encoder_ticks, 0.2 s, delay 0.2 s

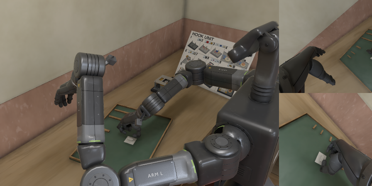R joints 83 7 -93 96 44 -79 80, 467 102 39, 0 1 -100, 97 24 0, 17, tips 17 24 107, 17 70 108, 6 43 74, -10 41 66, -21 39 60. L joints 88 57 -41 102 71 -106 33, 480 334 325, 0 0 -100, -100 0 0, 96, tips 15 12 123, 21 -106 124, 4 -106 125, -13 -107 122, -28 -104 102. Torso joints 288. Base. Camera -126 750 845, 53 -65 -55, -78 -63 -1
2995,2127,993,3139,2550,1153,2960,17,17,24,107,17,70,108,6,43,74,-10,41,66,-21,39,60,3049,2692,1583,3203,2853,845,2420,96,15,12,123,21,-106,124,4,-106,125,-13,-107,122,-28,-104,102,288,0,0,2048

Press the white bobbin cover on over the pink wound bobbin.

2995,2123,969,3135,2542,1167,2969,17,17,24,107,17,70,108,6,43,74,-10,41,66,-21,39,60,3049,2692,1583,3203,2853,845,2420,96,15,12,123,21,-106,124,4,-106,125,-13,-107,122,-28,-104,102,287,0,0,2048
